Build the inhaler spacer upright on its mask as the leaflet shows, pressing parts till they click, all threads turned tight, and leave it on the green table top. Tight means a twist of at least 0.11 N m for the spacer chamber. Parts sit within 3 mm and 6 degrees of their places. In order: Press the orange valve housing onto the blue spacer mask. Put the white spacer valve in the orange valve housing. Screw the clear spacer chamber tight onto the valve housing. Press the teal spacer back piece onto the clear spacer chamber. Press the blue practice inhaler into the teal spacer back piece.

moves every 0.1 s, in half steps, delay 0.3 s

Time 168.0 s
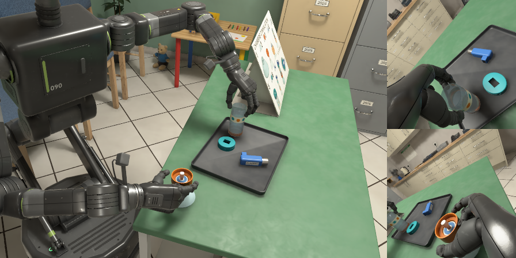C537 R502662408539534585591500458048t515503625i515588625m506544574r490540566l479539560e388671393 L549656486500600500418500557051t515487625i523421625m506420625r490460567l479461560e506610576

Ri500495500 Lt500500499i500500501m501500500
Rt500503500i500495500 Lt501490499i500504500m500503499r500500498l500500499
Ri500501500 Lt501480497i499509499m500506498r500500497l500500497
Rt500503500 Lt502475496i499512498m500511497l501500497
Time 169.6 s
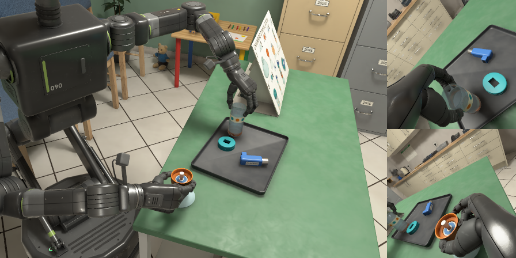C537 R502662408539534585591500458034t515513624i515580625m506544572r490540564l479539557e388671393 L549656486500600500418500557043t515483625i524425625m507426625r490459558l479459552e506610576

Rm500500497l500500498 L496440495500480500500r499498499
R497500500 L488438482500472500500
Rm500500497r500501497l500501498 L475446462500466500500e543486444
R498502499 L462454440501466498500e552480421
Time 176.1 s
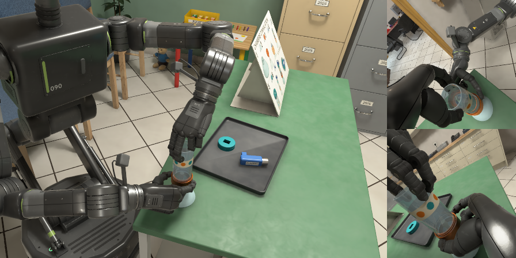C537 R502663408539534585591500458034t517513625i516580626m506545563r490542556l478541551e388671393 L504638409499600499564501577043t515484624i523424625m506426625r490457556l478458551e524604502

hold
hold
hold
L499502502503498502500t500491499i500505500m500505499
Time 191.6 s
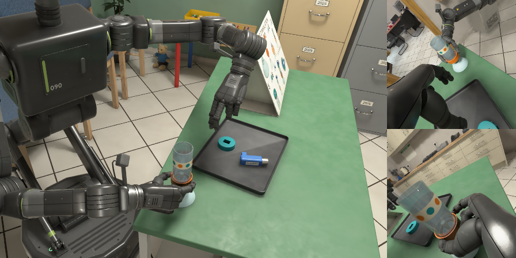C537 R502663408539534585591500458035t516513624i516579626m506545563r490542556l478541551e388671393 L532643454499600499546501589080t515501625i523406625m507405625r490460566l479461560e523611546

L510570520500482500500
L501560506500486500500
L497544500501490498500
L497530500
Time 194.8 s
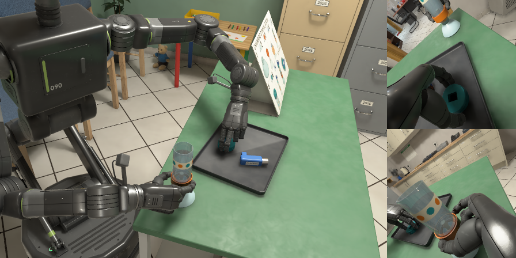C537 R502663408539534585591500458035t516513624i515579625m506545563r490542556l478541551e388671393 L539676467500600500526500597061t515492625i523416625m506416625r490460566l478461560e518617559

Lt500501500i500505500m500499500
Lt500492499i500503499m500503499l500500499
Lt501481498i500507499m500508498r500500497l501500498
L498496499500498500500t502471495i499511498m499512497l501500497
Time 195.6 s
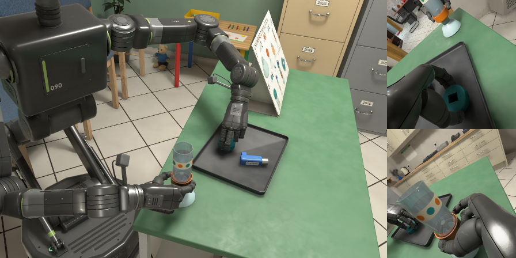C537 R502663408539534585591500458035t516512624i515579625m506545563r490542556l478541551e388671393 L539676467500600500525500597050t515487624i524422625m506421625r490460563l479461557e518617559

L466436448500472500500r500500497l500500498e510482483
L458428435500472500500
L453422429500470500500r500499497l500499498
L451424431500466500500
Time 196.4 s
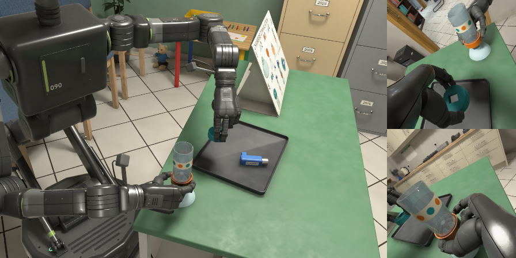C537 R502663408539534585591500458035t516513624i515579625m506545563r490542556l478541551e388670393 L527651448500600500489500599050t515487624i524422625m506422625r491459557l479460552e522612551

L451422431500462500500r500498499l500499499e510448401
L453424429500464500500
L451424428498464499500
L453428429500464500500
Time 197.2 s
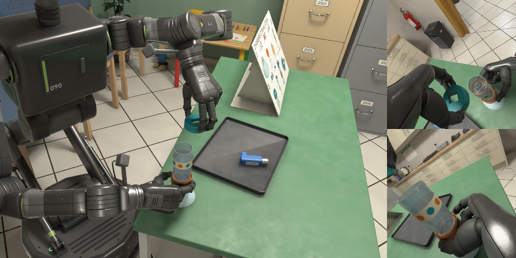C537 R502663408539534585591500458035t516512624i515579625m506545563r490542556l478541551e388671393 L509621419500600500441500581050t515487624i524422625m506422625r490457556l478458551e525595512

L489534487498472499500
L495550496499476502500
L499548502500482500500
L497538500500488500500
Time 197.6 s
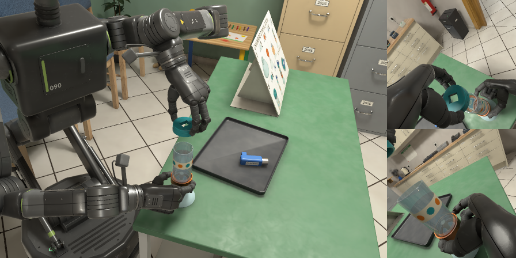C537 R502663408539534585591500458035t516513625i515579625m506545563r490542556l478541551e388670393 L503618409501600500423501564050t515487624i524422625m506422625r490457556l478458551e519586496

L497520500500492500500
L499508502
hold
hold
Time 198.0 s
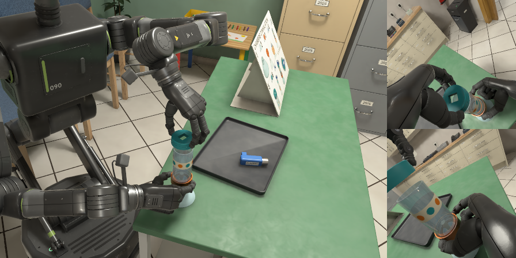C537 R502663408539534585591500458035t516513625i515579625m506545563r490542556l478541551e388670393 L503628409500600500416500554050t515487624i524422625m506422625r490457556l478458551e519591492

hold
hold
L499498502
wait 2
L500506500501500498500
L500512500502500497500t502462490i498520496m500519494
L498516499t503459488i498521495m500521493
L497514500t503458488i498522495
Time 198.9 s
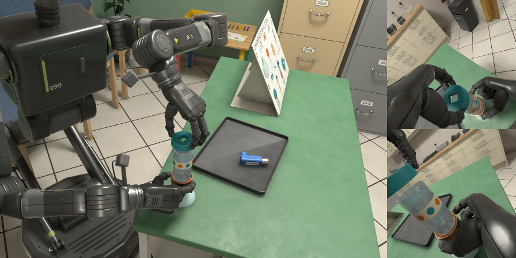C537 R502663408539534585591500458035t516513625i515579625m506545563r490542556l478541551e388670393 L503629409500600500416500554050t515487624i524422625m506422625r490457556l478458551e519591492

L499516502
L499514502
Rt499524496 L499512502t504458487
L497510500
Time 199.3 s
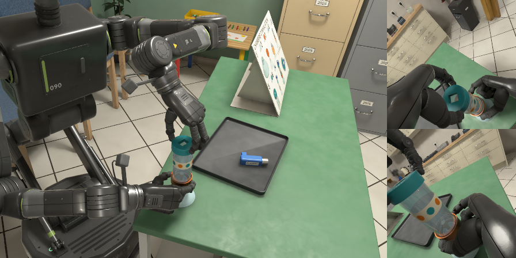C537 R502663408539534585591500458035t516513625i515579625m506545563r490542556l478541551e388670393 L503632409501600501416501554049t515487625i524423625m507422625r490457556l478458551e519592491

L499514502
L499518502
L499522502
L499526502
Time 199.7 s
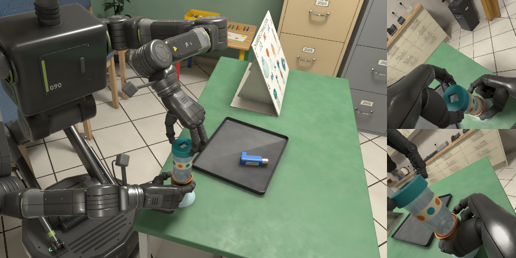C537 R502663408539534585591500458035t515513624i515579625m506545563r490542556l478541551e388670393 L503633409501600500416501554049t515487624i525423625m507422625r490457556l478458551e519594491

L499530502
L499532502
hold
hold
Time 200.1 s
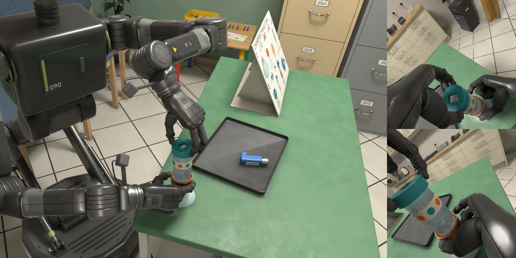C537 R502663408540534585591500458035t515513624i515580625m506545563r490542556l478541551e388670393 L503634409502600499416502554049t514487624i525423625m507422625r490457556l478458551e520594492

L499522502t504462490i497518496m499518495
L499514502t503465492i498517497m499517496e500498500
L499506502t503467493i498516497m499516496
L498498503t503469493i498515497m500515496
L498492503t503470494i498514498
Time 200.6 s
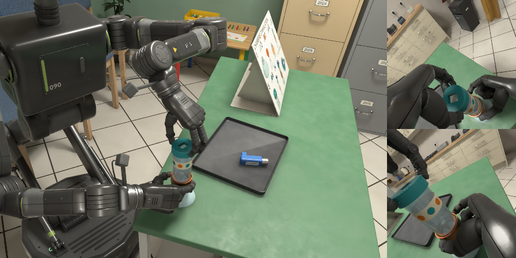C537 R502663408539534585591500458035t515513624i515580625m506545563r490542556l478541551e388670393 L503634409501600500416501553049t514487624i524424625m506422625r490457556l478458551e520594491

L498486503m500514496
Lt503471495m499514497
hold
L497490500
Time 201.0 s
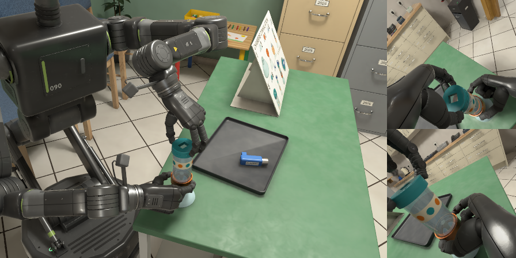C537 R502663408539534586591500458035t515513625i515579625m506545563r490542556l478541551e388671393 L503633409501600501416500554050t515487624i524423625m506422625r490457556l478458551e519593491

Lt502473494i498514497m500514496
hold
Lt501479497i499511498m500511497
L499498502t500493500i500504500m500504500
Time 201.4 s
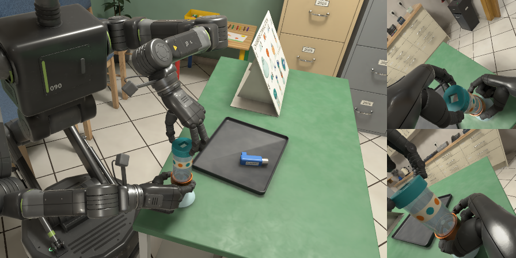C537 R502662408539534585591500458035t515513625i515579625m506545563r490542556l478541551e388671393 L503633409501600501416501554050t515487625i524423626m506422626r490457556l478458551e519593492

L499500502t500501500i500499500m500499500
Lt500501500i500498500
L499494502t500501500i500498500m500498500
L497478500503498500500t500501500i500498500m500498500
L499460502507496497500t500505500i500495500m500495500r500501501l500501501
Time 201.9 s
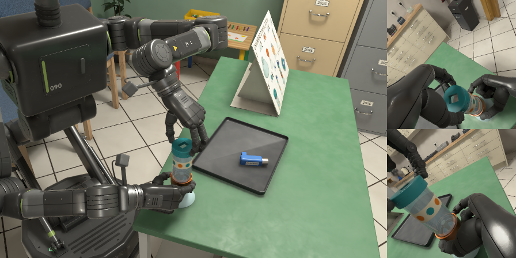C537 R502662407539534585591500458035t515513625i515580625m506545563r490542556l478541551e388671393 L503633409501600501416501554053t514489625i525422626m506420626r490457556l478458551e519593492

L502446501511492495500t501508500i499490500m500490500r500501502
L509448504516488494500t501512500i499486500m500486500r500502506l501502505e476456478
Re503500500 L536470516523484492500t501514499i499484499m500483499r500501504l501501503e477450491
L562500530524482490500t500515498i500487499m500484499r500503504l501501506e486460502
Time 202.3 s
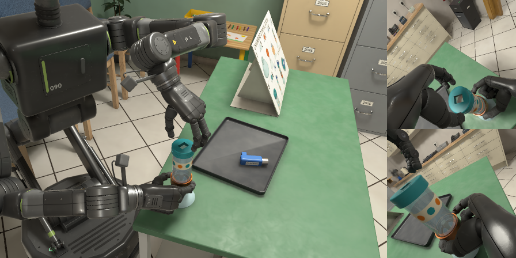C537 R502663407539534585591500458035t515513625i515580625m506545563r490542556l478541551e388671393 L503626409503600505414500551064t514494625i524415626m506415626r490458557l478459551e517589489

L579524537524484490500i500492499r500501505e498478516
L587538540521486491500t500505499i500495500l500501504e504492515
L587544540521484491500i500497499r500499503
L584546541521484491500
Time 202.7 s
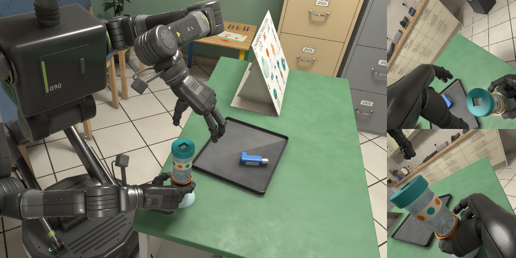C537 R502663407539534585591500458035t515513625i515580625m506545563r490542556l478541551e388671393 L512624413507598519409498542096t515510624i524398625m506397625r490460562l479460556e514582488

L584546541521484491500r500500501
L585546539521484491500i500499500
L585546539521484491500
L582548540521484491500e503524492
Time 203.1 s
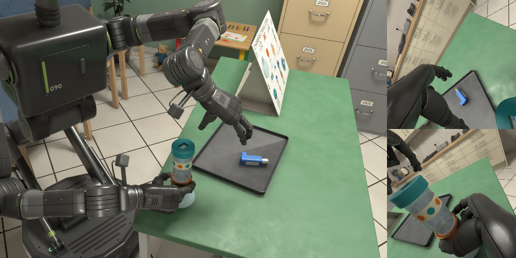C537 R502663407539534585591500458035t515513625i515580625m506545563r490542556l478541551e388671393 L530633422509593536405497531096t515512623i524395624m506394625r490460566l478461559e516583491

L581554538521484491500
L574560534523486489500
L556568525523486489500
L534566515520486490500
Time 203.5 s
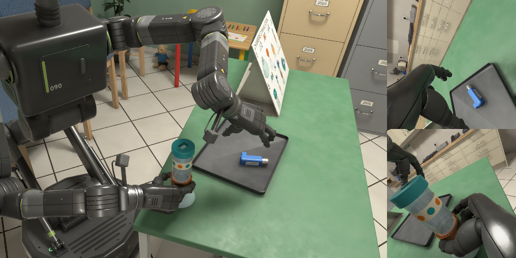C537 R502663407539534585591500458035t515513625i515579625m506545563r490542556l478541551e388671393 L548643431509586551402499519096t515512623i524394624m506394625r490460566l478461559e518588490

L515564506519486491500
L503558502515490493500
L498548499512492494500
L499536502508494496500
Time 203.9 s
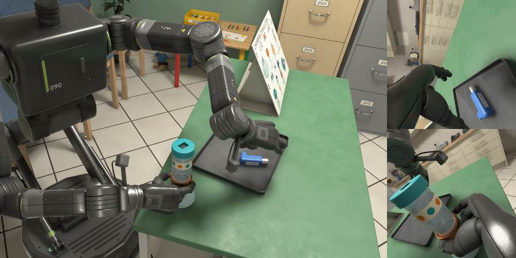C537 R502663407539534585591500458035t515513625i515580625m506545563r490542556l478541551e388670393 L559656436508576564400503509096t515512623i524394624m506394625r490460566l478461559e516597484

L497520500
hold
hold
hold
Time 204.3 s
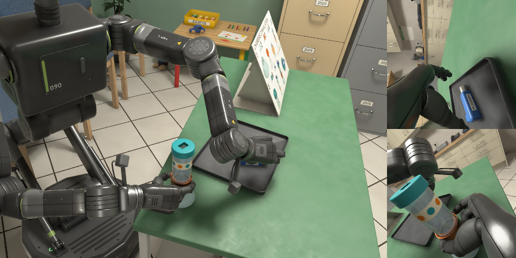C537 R502663407539534585591500458035t515513625i515580625m506545563r490542556l478541551e388670393 L559666436506570571400506503096t515512623i524394624m506394625r490460566l478461559e513606476

Li499500500m500501500
Li497500500m500515500
Li494500500m499547485
Li493501500m499555465
Lm501542453
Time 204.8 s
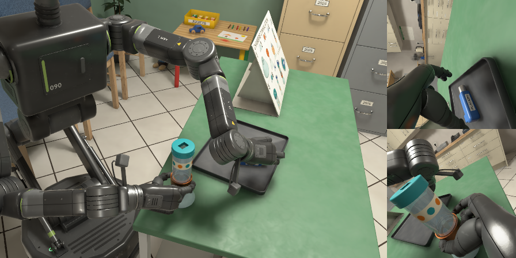C537 R502663407539534585591500458035t515513625i515580625m506545563r490542556l478541551e388670393 L559666436507571571400506504096t515512623i523394624m506395625r490460566l478461559e513607476

Lm501518465
hold
Li499500500m500501494
Lm500500498
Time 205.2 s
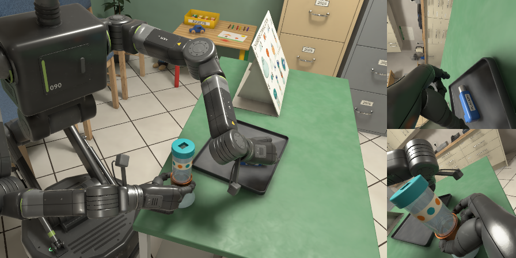C537 R502663407539534585591500458035t515513625i515580625m506545563r490542556l478541551e388670393 L559666436507571571400506504073t515512623i516395624m505454585r490460566l478461559e513607476

L500502507
L499512514e505498506
L501522523500502500500
L500526527
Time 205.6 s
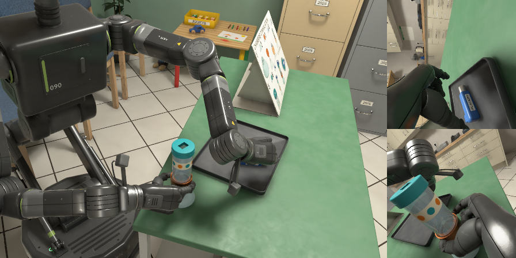C537 R502663407539534585591500458035t515513625i515580625m506545563r490542556l478541551e388670393 L559666436507571570400506504072t515512623i515395624m506456574r490460566l478461559e513607476

L502522528
L501522526
L499518522
L500514517
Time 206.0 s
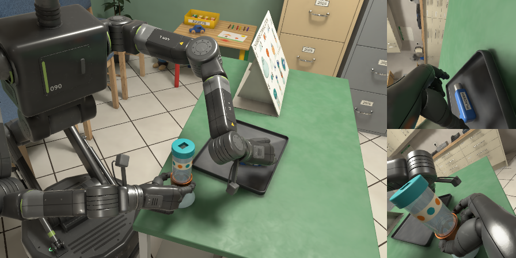C537 R502663407539534585591500458035t515513625i515579625m506545563r490542556l478541551e388671393 L559671440507571570400506505072t515512623i515395624m506456574r490460566l478461559e515607479

L499506512
L499502504
L499498502
hold
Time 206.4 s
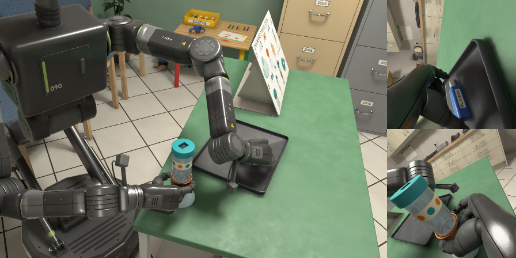C537 R502663407539534585591500458035t515513625i515580625m506545563r490542556l478541551e388671393 L560675444507571570400506504072t515512623i515395624m506456574r490460566l478461559e517608483

hold
Lt500495501i500505501
hold
Lt500495501i500505501
Lt500493500i500507500
hold
Lt500495500i500506500
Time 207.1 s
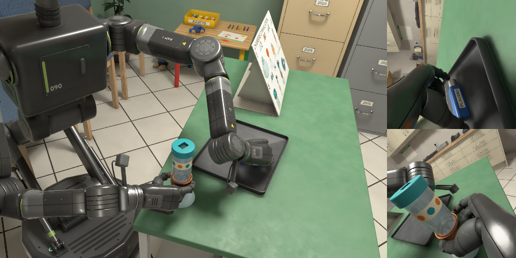C537 R502663407539534585591500458035t515513625i515580625m506545563r490542556l478541551e388671393 L560675445507571570400506504064t515508624i515400625m506456574r490460566l478461559e517609483

Lt500495501i500505501
Lt500487502i500513502m500500497r500500498l501500498
Lt500479502i501520502r500500497
Lt500478501i501522501m500500497l501499497
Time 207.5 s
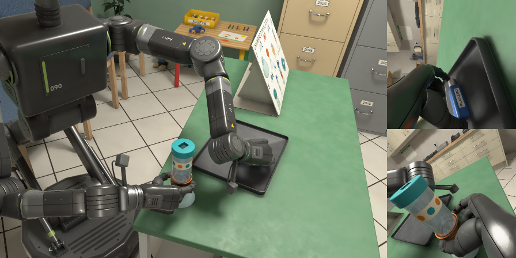C537 R502663407539534585591500458035t515513625i515580625m506545563r490542556l478541551e388671393 L560675445507571570400506504058t516504624i515404625m506456574r490460566l478461559e517609483

L499490502497502500500t500477501i501523501m500500497r500500497
L499476502493502503500m500500497r500500497l501500498
L497466500486504505500t501478501m500500497r500500497l500500498
L491468499479508509500m500500497r500500497l500500498
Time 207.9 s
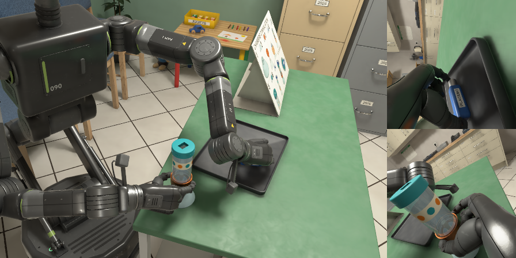C537 R502663407539534585591500458035t515513625i515579625m506545563r490542556l478541551e388671393 L560674445507571570400506505056t515502625i515405626m506456571r490460563l479460556e518608483

L481464492472512512500
L470454483468512514500m500500497r500499497l500499498e516462553
L459442475467512515500e511460550
L451432469466514517500m500500497l500499498e509464546
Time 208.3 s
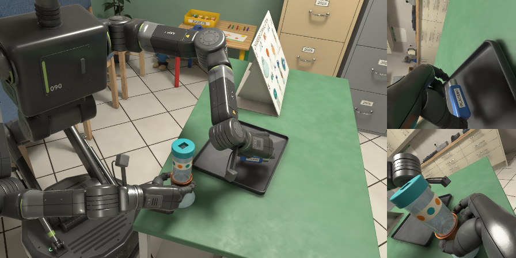C537 R502663407539534585591500458035t515513625i515580625m506545563r490542556l478541551e388671393 L559669444507579561400502509056t515502625i515405626m506456567r490460560l479460554e520604489

L449434468467514515500m500499498r499499498e507472542
L454440472467512515500e506476544
L459446475467512515500
L460450476466512517500r500498499l500499499
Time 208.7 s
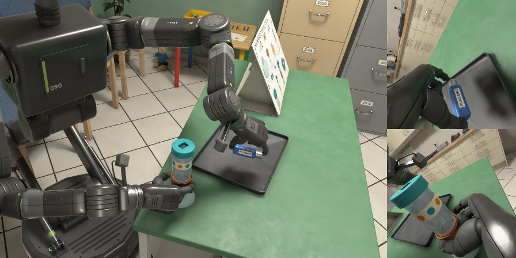C537 R502663407539534585591500458035t515513625i515580625m506545563r490542556l478541551e388671393 L550658437503592540402495519056t515502625i515405626m506456564r490459557l479459552e523596500

L462450478466514517500
L462450478467514515500
L462450478465514514500
L463452476465512514500
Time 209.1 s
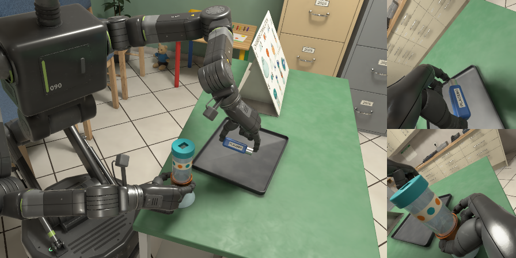C537 R502663407539534585591500458035t515513625i515580625m506545563r490542556l478541551e388670393 L541648431495598517405490530056t515502625i515405626m506455563r490458556l478458551e524593509

L463452476466512517500
L460452476467514515500
L459450475467514515500
L455446473467514515500e501502523
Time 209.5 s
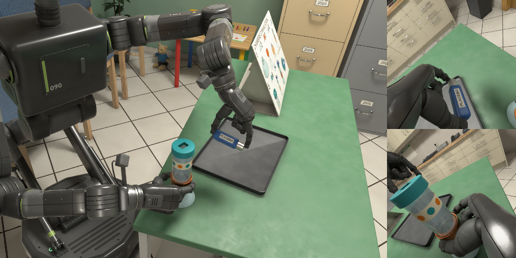C537 R502663407539534585591500458035t515513625i515580625m506545563r490542556l478541551e388670393 L534638425485599493410489542056t515502625i515405626m506455563r490457556l478458551e525593517

L453444469466514517500e500502520
L453446469464512516500
L460458474467512515500
L471474482468512514500
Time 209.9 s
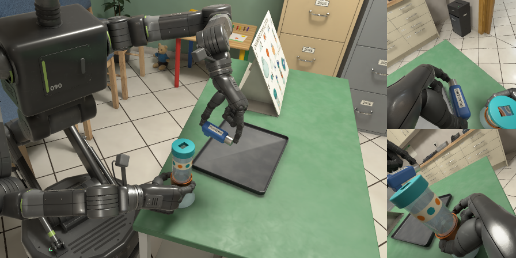C537 R502663407539534585591500458035t515513625i515579625m506545563r490542556l478541551e388671393 L525627419473592473416491553056t515502625i515405626m506455563r490457556l478458551e525594523

L481486489472512512500
L491498496476510510500
L496508499481508509500
L499516502484506508500
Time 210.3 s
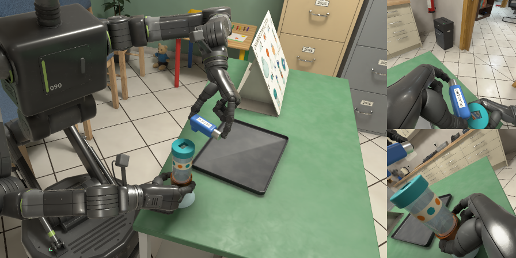C537 R502663407539534585591500458035t515513625i515579625m506545563r490542556l478541551e388670393 L517619413459579454422497563056t515502625i515405626m506455563r490457556l478458551e526599528

L497514500489504505500
hold
L497500500
hold
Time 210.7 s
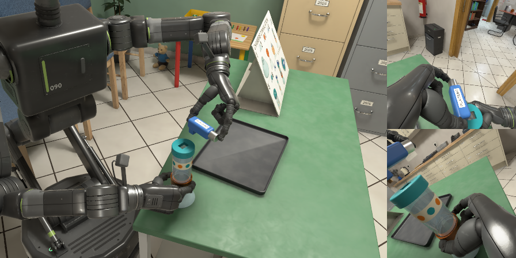C537 R502663407539534585591500458035t515513625i515579625m506545563r490542556l478541551e388670393 L516621412453571448425500566056t515502625i515405626m506455563r490457556l478458551e526603531

hold
L488500489
L479502478501500498500
L472504470501500496500
L474504471501500496500
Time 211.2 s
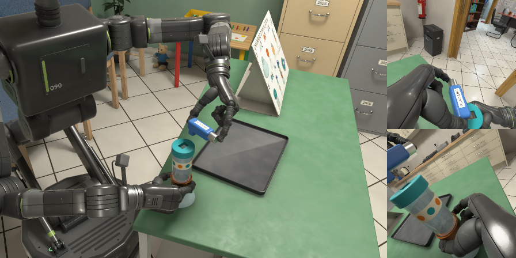C537 R502663407539534585591500458035t515513625i515579625m506545563r490542556l478541551e388670393 L516622412453571447425500566056t515502625i515405626m506455563r490457556l478458551e526604532

L478508479e500492476
L485512487501500498500e501496486
L492510494
L496512499
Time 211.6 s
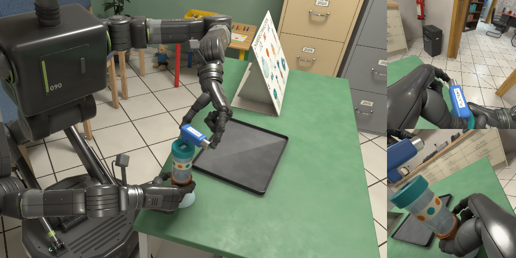C537 R502663407539534585591500458035t515513625i515579625m506545563r490542556l478541551e388670393 L511624406455572448425501566056t515502625i515405626m506455563r490457556l478458551e527603525

L499512502
L499514502
L497514500
L497514500
